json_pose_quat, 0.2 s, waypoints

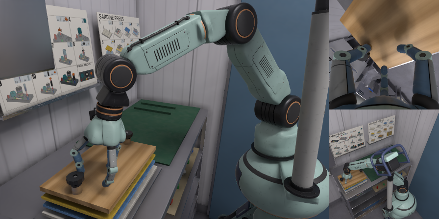R 415 464 1044, 15 14 -98, -87 -45 -20, 68, tips 0 -43 147, 36 21 146, -36 21 147. Base. Camera 123 815 1381, 31 -88 -36, -94 -35 4
{"arm": {"position": [0.415, 0.464, 1.044], "rotation": [0.098, -0.850, 0.518, -0.028], "gripper": 0.068, "thumb": [0.000, -0.043, 0.147], "index": [0.036, 0.021, 0.146], "middle": [-0.036, 0.021, 0.147]}, "base": [0.000, 0.000, 0.000]}

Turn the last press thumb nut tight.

{"arm": {"position": [0.398, 0.495, 1.044], "rotation": [0.097, -0.851, 0.516, -0.027], "gripper": 0.067, "thumb": [0.000, -0.041, 0.146], "middle": [-0.035, 0.021, 0.147]}, "base": [0.000, 0.000, 0.001]}
